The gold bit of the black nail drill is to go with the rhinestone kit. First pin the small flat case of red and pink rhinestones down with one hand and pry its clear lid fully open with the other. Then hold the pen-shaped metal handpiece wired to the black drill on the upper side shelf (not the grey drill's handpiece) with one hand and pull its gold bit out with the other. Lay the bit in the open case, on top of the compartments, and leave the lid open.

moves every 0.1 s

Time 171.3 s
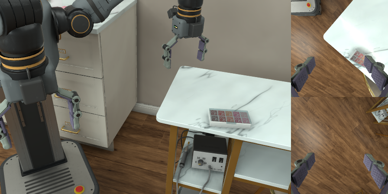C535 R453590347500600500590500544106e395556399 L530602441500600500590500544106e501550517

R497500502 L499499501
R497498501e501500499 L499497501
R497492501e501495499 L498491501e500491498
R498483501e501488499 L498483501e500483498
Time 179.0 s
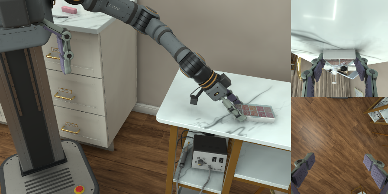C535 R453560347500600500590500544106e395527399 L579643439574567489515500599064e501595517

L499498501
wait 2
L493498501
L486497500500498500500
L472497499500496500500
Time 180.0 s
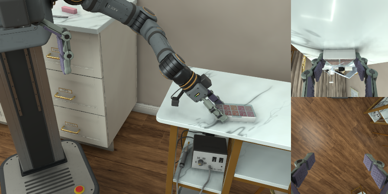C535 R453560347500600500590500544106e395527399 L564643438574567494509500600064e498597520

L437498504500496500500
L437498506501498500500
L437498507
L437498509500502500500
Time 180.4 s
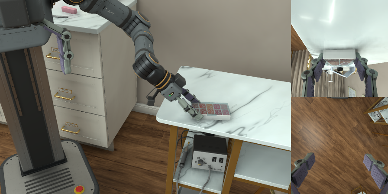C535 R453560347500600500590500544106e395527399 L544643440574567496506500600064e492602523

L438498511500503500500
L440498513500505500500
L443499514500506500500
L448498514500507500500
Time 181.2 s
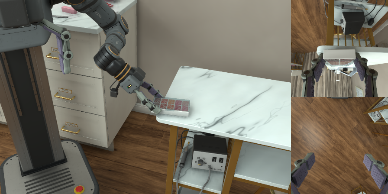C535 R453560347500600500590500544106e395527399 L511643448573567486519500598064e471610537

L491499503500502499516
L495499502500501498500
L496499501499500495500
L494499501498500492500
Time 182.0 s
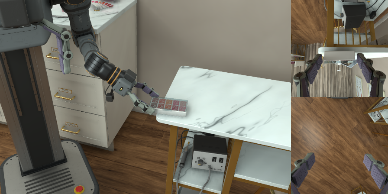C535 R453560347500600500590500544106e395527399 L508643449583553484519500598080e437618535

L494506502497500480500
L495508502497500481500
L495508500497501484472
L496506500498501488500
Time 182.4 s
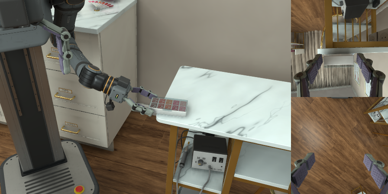C535 R453561347500600500590500544106e395527399 L507646449592536482519500598076e416616530

hold
hold
L499500500
hold
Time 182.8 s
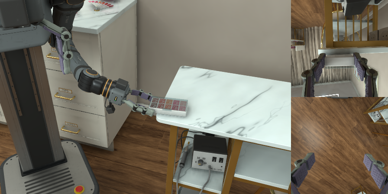C535 R453561347500600500590500544106e395527399 L507646449593531482519500598064e413616529

hold
hold
L499498500
L499495500
L500489500
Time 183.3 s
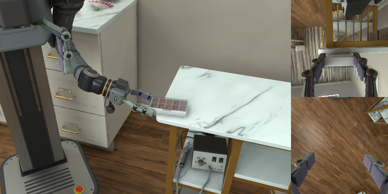C535 R453561347500600500590500544106e395527399 L507646449593532482519500598064e413616529

L501484500
L504481499
L507481498
L510482497
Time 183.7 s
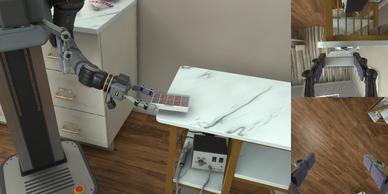C535 R453560347500600500590500544106e395527399 L508641449593532482519500598064e415616530

L510485497500500499500
L508489497
hold
hold
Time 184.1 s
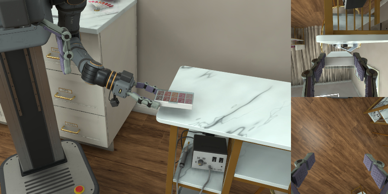C535 R453561347500600500590500544106e395527399 L511638448593532482520499598064e422618531

hold
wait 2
R500502501500498499500
R505507499501493496500
R512516497503486493500
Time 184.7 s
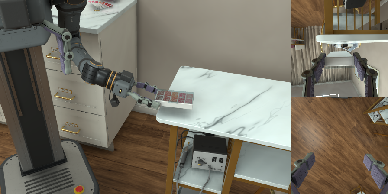C535 R454561347501600500589499546106e395527399 L511638448593531482519499598064e422618531

R519527495505477488500
R525537493505469483500e504544480
R530546492504463478500e503552480
R532551493502458474500e500562482
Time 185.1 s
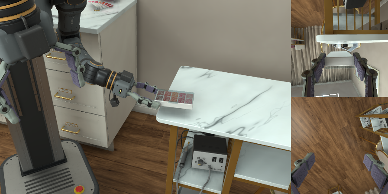C535 R462572345515598508570483570106e396539394 L511638448593532482520499598064e422618531

R532555495499456470500
R529557497496456467500
R524557499492458465500 L499499501
R518554501489461465500
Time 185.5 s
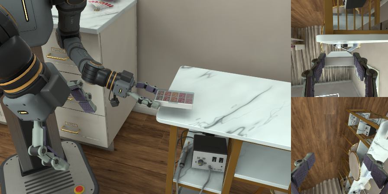C535 R471587343537591518528471591106e395561390 L511638448593532482520500598064e422618531

R512549503486466466500
R506543505485471468500
R502536506486477472500
R499528506487482478500
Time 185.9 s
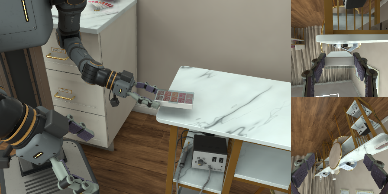C535 R475603344560576524482484597106e391583392 L511638448593532482519499598064e422618532

R497519505490488484500
R497512504493492490500
hold
hold
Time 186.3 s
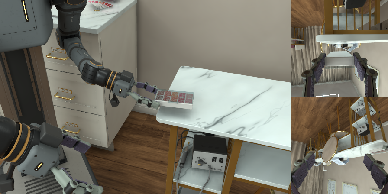C535 R475610345569567525467499594106e389592394 L511638448593531482519499598064e422618531

R499499501500500499500
hold
R499499500
R499499500500500500460
R499499500500500500460 L499498495500502499500
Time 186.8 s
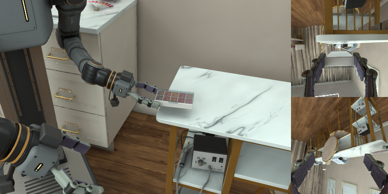C535 R475610345570567525466500594106e388592394 L511638448593531482519499598064e422618531

R499499501500500500460 L499496488500505499500
R499499501500500500460 L499494473499509500500
R499499501500500500460 L498492458499514500500
R499499501500500500460 L497490445499518500500
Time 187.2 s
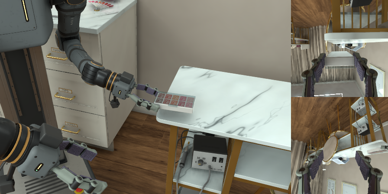C535 R475610345570567525466500594067e388592394 L511637441591531474527500596064e422620528

R499499500500500500460 L496489436500521499500
R498498501500500500460 L494488432500523499500
R498498501500500500462 L492487431500524499500
L489487431499525500500
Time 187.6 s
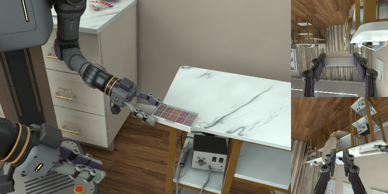C535 R475610345570567525466500594009e388592395 L509634420583531455548499588064e423626517

R499499501 L486487432499525500500
L483486432499525500500
L480486433499525500500
L477486434499526500500
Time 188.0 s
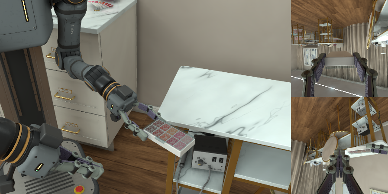C535 R475610345570567525466500594000e388592395 L505631401571532437567499575064e426630505

L475486435499526500500
L472486437499527500500
L470486439499527500500
L471487448499524500500
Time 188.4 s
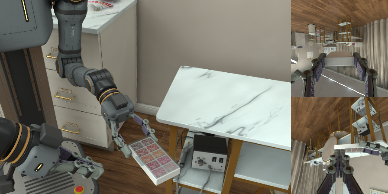C535 R475610345570567525466500594000e388592395 L497627380551532420584500554064e430632492

L475489458499520500500
L482492473499514500500
L489495485
hold
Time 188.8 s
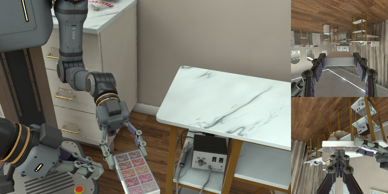C535 R475610345570567525466500594000e389592395 L490624367534531411593500536064e432632485

hold
hold
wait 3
R498498502
hold
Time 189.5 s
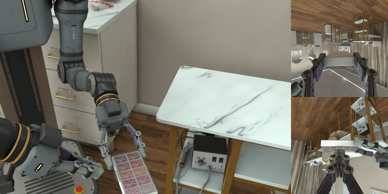C535 R475610345570567525466499594000e388592395 L489624366532531411594500534064e433632485

R498498502
hold
hold
R500502502501500497500
R501507502502500493500
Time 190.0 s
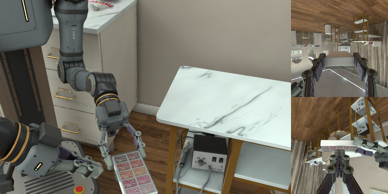C535 R475610345570567525466500594000e388592395 L489624366532531411594500534064e433632485

R502516504504500488500
R504522504505500483500
R505526505506500481500
R507525505506500482500
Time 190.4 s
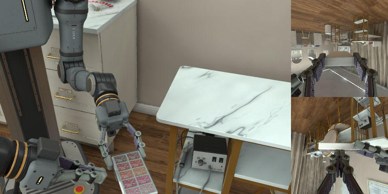C535 R476616346579554529466500594000e385598396 L489624366532531411594500534064e433632485

R509520506505501487500
R510513506503501491500
R509506505
R507501505
